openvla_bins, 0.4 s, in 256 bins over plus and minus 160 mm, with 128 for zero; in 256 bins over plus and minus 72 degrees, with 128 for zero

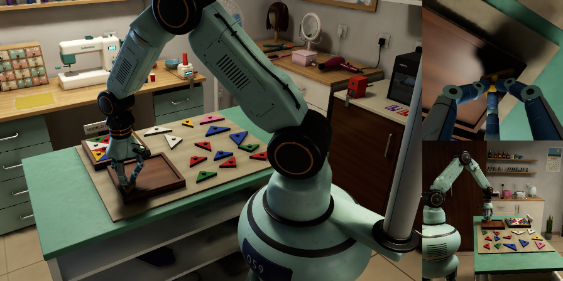R -248 115 1085, 1 88 48, -90 22 -38, 10, tips 0 -13 147, 11 6 147, -11 6 147. Base. Camera 672, -1 -88 -48

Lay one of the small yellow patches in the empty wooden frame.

127 132 129 128 128 128 0 128 128 128 128 128 128 128 128 128 128 128 128
